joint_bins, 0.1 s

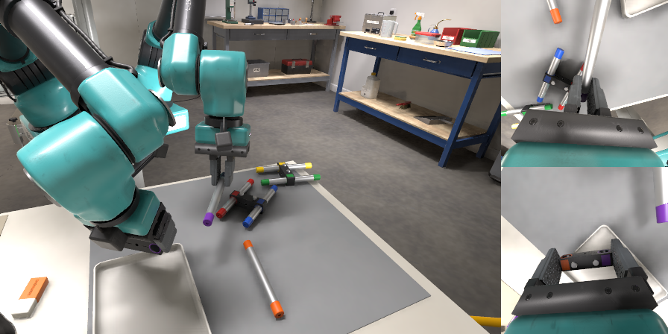R joints -1 57 66 3 73 -122, 717 -218 70, -26 37 -89, 82 57 -1, 80. L joints -25 54 88 -23 38 -8, 695 -37 91, 14 -15 -98, -76 -65 -1, 14. Camera 1088 -352 398, -62 61 -49, 69 72 4

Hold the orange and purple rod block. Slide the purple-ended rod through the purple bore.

128 128 128 128 128 128 190 124 127 133 127 124 128 0
